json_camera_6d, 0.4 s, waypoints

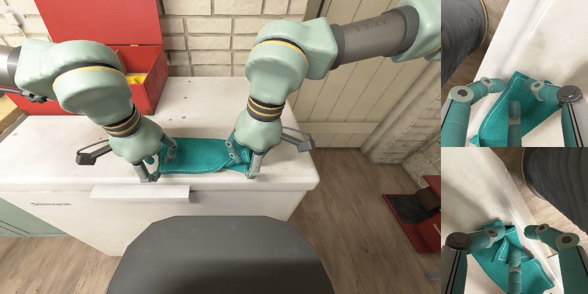R 64 37 437, -7 66 75, -87 33 -37, 31, tips 0 -23 147, 20 12 146, -20 12 147. L -147 40 441, 7 52 85, -87 -39 31, 30, tips 0 23 147, 20 -12 146, -20 -12 147. Base. Head 0 48. Camera 401, 0 -67 -75
{"right": {"position": [0.064, 0.037, 0.437], "rotation": [0.497, 0.672, -0.549, -0.865, 0.334, -0.374], "gripper": 0.031, "thumb": [0.000, -0.023, 0.147], "index": [0.020, 0.012, 0.146], "middle": [-0.020, 0.012, 0.147]}, "left": {"position": [-0.147, 0.040, 0.441], "rotation": [-0.493, 0.758, -0.427, -0.867, -0.389, 0.311], "gripper": 0.030, "thumb": [0.000, 0.023, 0.147], "index": [0.020, -0.012, 0.146], "middle": [-0.020, -0.012, 0.147]}, "base": [0.000, 0.000, 0.000], "head": [0.001, 0.839]}

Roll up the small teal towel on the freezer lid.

{"right": {"position": [0.067, 0.037, 0.427], "rotation": [0.497, 0.699, -0.514, -0.865, 0.353, -0.356], "gripper": 0.030, "thumb": [0.000, -0.023, 0.147], "index": [0.020, 0.012, 0.146], "middle": [-0.020, 0.012, 0.147]}, "left": {"position": [-0.145, 0.035, 0.435], "rotation": [-0.606, 0.694, -0.388, -0.792, -0.483, 0.373], "gripper": 0.036, "thumb": [0.000, 0.027, 0.146], "index": [0.023, -0.013, 0.146], "middle": [-0.022, -0.013, 0.146]}, "base": [0.000, 0.000, 0.000], "head": [0.001, 0.838]}
